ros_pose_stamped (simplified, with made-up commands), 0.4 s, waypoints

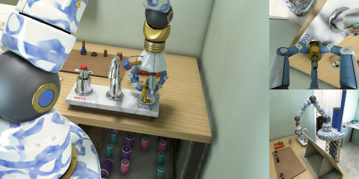R 443 -196 926, 1 0 -100, 99 16 1, 31, tips 0 -23 133, 22 12 133, -20 12 134. Base. Camera -282 -191 1372, 85 4 -52, 11 -99 10
pose: {position: {x: 0.4425, y: -0.1960, z: 0.9258}, orientation: {x: 0.646, y: 0.763, z: 0.001, w: 0.003}}
gripper: {position: 0.0312}
thumb: {thumb_x: 0.0000, thumb_y: -0.0228, thumb_z: 0.1330}
index: {index_x: 0.0224, index_y: 0.0116, index_z: 0.1334}
middle: {middle_x: -0.0196, middle_y: 0.0115, middle_z: 0.1336}
base: {forward: 0.0000, left: 0.0000, turn_left: 0.000}

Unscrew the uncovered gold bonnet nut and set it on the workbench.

pose: {position: {x: 0.4429, y: -0.1954, z: 0.9258}, orientation: {x: 0.573, y: 0.820, z: 0.001, w: 0.003}}
gripper: {position: 0.0140}
thumb: {thumb_x: 0.0000, thumb_y: -0.0188, thumb_z: 0.1290}
index: {index_x: 0.0115, index_y: 0.0066, index_z: 0.1274}
middle: {middle_x: -0.0116, middle_y: 0.0066, middle_z: 0.1276}
base: {forward: 0.0001, left: 0.0000, turn_left: 0.000}
